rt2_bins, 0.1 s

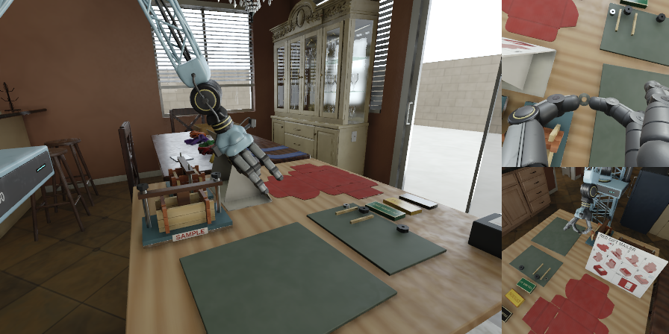R 704 128 184, 45 5 -89, 18 -98 3, 14, tips 0 -22 158, 30 108 170, 0 16 160, -30 108 169. Base. Camera 411 -574 439, 37 88 -29, 92 -40 -4

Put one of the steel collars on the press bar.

0 119 143 132 128 127 132 255 128 128 128 128 128 128 128 128 128 128 128 128 128 128 128
